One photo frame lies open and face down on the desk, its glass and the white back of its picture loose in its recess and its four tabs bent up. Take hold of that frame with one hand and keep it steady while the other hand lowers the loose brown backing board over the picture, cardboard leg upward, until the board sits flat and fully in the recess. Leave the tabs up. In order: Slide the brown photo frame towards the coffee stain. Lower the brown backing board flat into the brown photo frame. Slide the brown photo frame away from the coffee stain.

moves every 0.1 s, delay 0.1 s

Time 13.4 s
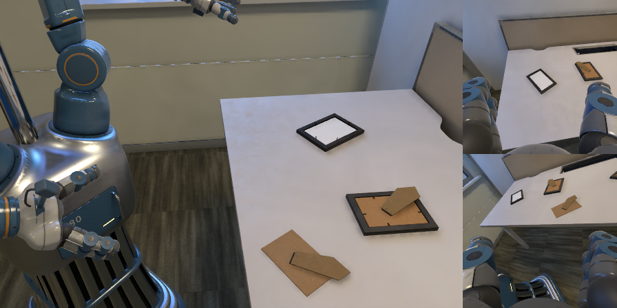C538 R440614353577541549533541415115t500428616i515570617m485570617e356529343 L497580511592540497498496400115t500572616i515429617m485429617e390517480

hold
Lt500501499i500499499m500499499
Lt500507496i500493496m500493496
Lt500514490i500485491m500485491
Lt500517486i500482487m500482487
Lt500514488i500485488m500485488
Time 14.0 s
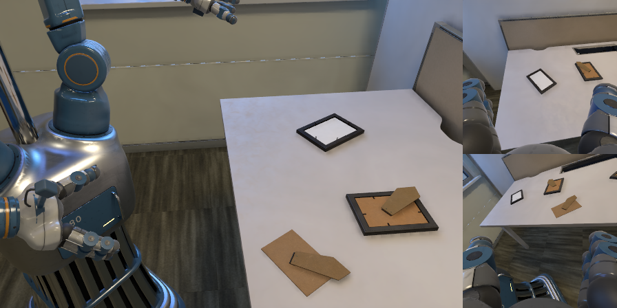C538 R440614353577541549533541415115t500428616i515570617m485570617e356529343 L497580511592540497498496400115t500580610i515421612m485421612e390517480

hold
hold
hold
hold
Le495503506
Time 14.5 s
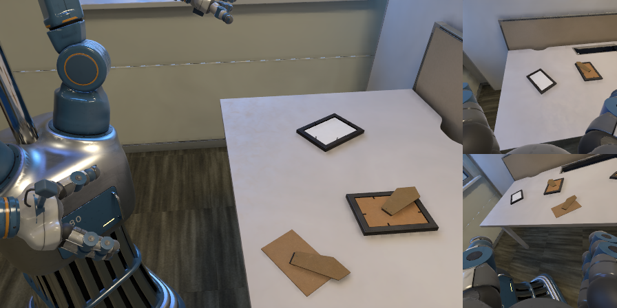C538 R440614353577541549533541415115t500428616i515570617m485570617e356529343 L497580511592540497498496400115t500591601i515411605m485411605e390517480

Le486507516
Le481511522
Le480514525
Le481516526
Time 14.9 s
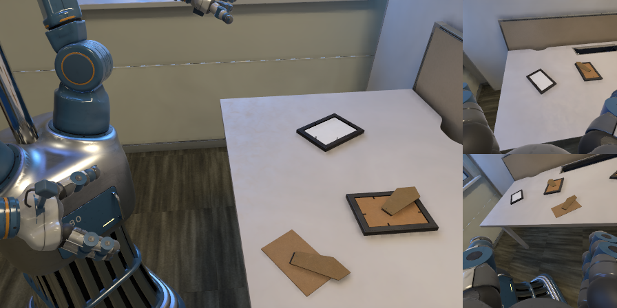C538 R440614353577541549533541415115t500428616i515570617m485570617e356529343 L497580511592540497498496400115t500591600i515411605m485411605e385520486

Le483517525
Le486516522
Le489514518
Le492511514
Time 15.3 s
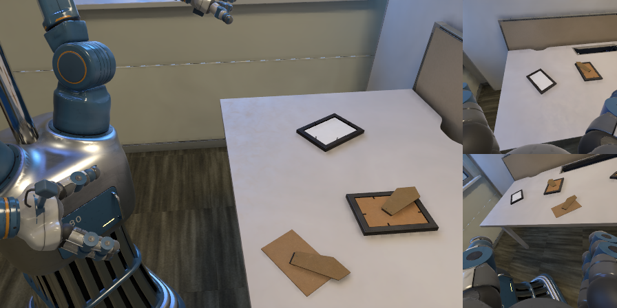C538 R440614353577541549533541415115t500428616i515570617m485570617e356529343 L497580511592540497498496400115t500591600i515411605m485411605e378528496

Le494509511
Le496507508
Le497505506
hold
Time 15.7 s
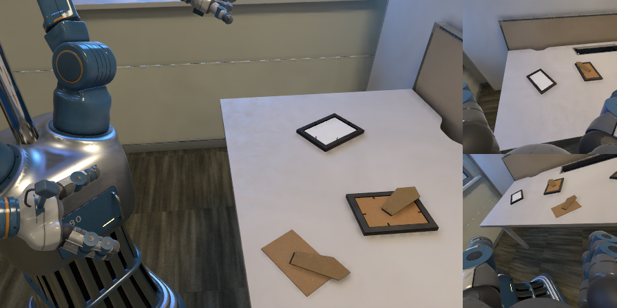C538 R440614353577541549533541415115t500428616i515570617m485570617e356529343 L497580511592540497498496400115t500591600i515411605m485411605e375532502

Le498503504
hold
Le498504503
hold
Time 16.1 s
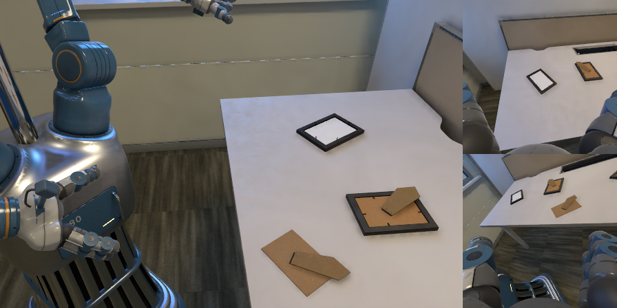C538 R440614353577541549533541415115t500428616i515570617m485570617e356529343 L497580511592540497498496400115t500591600i515411605m485411605e374533504

hold
Le499502503
hold
hold
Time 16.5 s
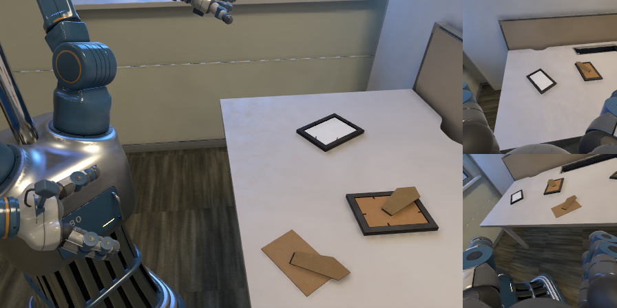C538 R440614353577541549533541415115t500428616i515570617m485570617e356529343 L497580511592540497498496400115t500591600i515411605m485411605e374534504

hold
Le499503503
hold
hold
